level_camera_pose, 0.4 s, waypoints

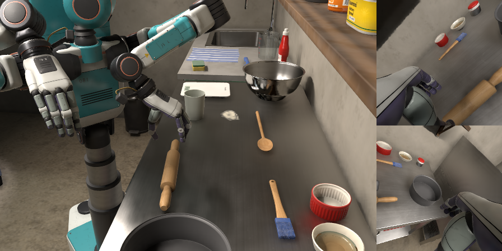R -268 308 623, 0 100 0, 60 0 -80, 93, tips 15 -10 122, 21 103 119, 4 105 123, -13 105 119, -28 101 98. L -59 448 787, 1 100 6, -99 0 13, 63, tips 15 -8 122, 21 -86 123, 4 -86 123, -13 -86 120, -28 -88 105. Camera 565, -1 47 88, 100 2 0
R433577406500600500560500420093t500500500i500500500m500500500r500500500l500500500 L485612447501600506401500513063t500500500i500500500m500500500r500500500l500500500

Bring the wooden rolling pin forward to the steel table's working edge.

done
